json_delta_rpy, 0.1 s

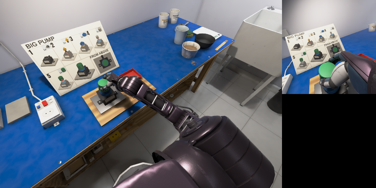R 535 -133 141, 48 67 -57, 81 -58 0, 43, tips 13 12 105, 20 67 105, 5 68 105, -8 34 52, -17 33 47. Base. Camera 110 -47 581, 48 -36 -80, -60 -80 0

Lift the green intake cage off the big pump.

{"arm": {"position": {"x": -2.4, "y": 2.0, "z": 9.3}, "grip": 0.35, "thumb": {"thumb_x": -0.4, "thumb_y": -1.6, "thumb_z": 1.0}, "ring": {"ring_x": 0.1, "ring_y": -0.1, "ring_z": -1.2}}}
